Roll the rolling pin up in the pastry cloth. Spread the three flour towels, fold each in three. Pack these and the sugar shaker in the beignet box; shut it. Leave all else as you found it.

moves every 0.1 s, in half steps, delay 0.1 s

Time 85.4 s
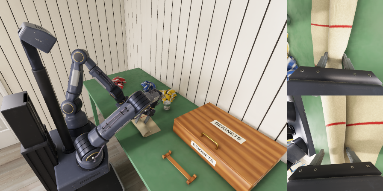C534 R491693452456585472572552545082e490610402 L469696488533592521422539451046e399584488

R504492502517500473500 L500498500481500528500
R504494502517500473500 L499498498479500530500
R500496500517500473500 L499498498481500528500
R499498498517500473500 L499498498482500530500
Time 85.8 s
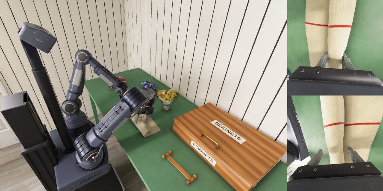C534 R492692453474595484581531551084e484601395 L470696489513599508416515447046e403589495

R499498498517500473500 L499498498482500530500
R499498498517500473500 L499498498481502528500
R499500498517500473500 L498496497481502528500
R500502500517500473497 L497496500481500528500
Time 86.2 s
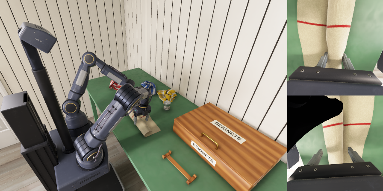C534 R492692453494600496585507553084e477594388 L470696488490599494416489448046e411595500

R501504502517500473497 L499496498481500528500
R503504500516502471494 L500496500482500530500
R503506500516502471500 L499496498482500530500
R504510502517500473496 L497498500481500528500
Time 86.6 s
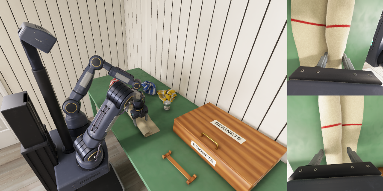C534 R493693453513599507584485552078e472590386 L470696488471594482420466450046e418602503

R505512504517500473500 L497498500481500528500
R505510504516500474500 L498496501483502527500
R501504502511498485500 L499496498490502517500
L499498498496500505500
